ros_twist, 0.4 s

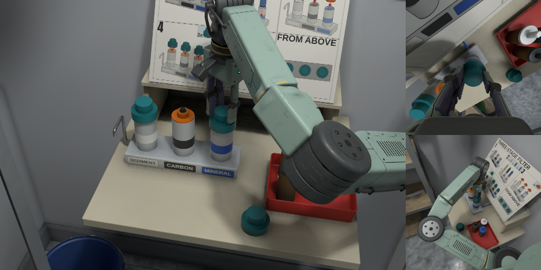R 656 22 168, 0 0 -100, -90 43 0, 38. Base. Camera 398 799 791, 28 -71 -65, -93 -38 1

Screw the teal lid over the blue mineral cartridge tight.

twist: {linear: {x: -0.002, y: 0.001, z: -0.001}, angular: {x: 0.00, y: 0.00, z: -2.09}}
gripper: {position: 0.000}
cmd_vel: {linear: {x: 0.000, y: 0.000}, angular: {z: 0.000}}
